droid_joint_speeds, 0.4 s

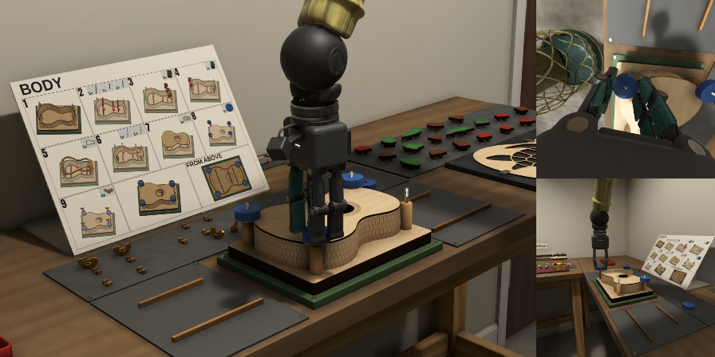R joints 137 5 37 127 -59 -32 15, 523 20 990, 0 1 -100, 91 -42 0, 37. Torso joints 711. Base. Camera -67 938 1437, 56 -76 -33, -82 -58 -4

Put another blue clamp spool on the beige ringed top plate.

[-0.02, -0.02, -0.02, 0.00, -0.02, 0.03, 0.02, 0.75, 0.000, 0.000, 0.000, 0.000]
